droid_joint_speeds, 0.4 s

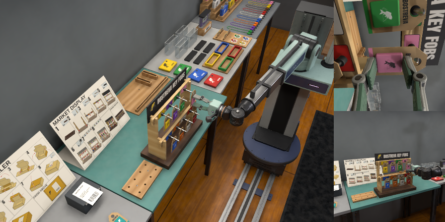R joints 13 83 115 115 -91 -81 7, 706 -378 1034, -6 -100 0, 0 0 100, 41. Torso joints 626. Base. Camera 1893 95 2148, -64 -35 -68, -48 88 0

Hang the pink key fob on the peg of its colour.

[0.05, -0.01, 0.005, 0.005, -0.01, 0.05, 0.01, 0.63, 0.000, 0.000, 0.000, 0.000]
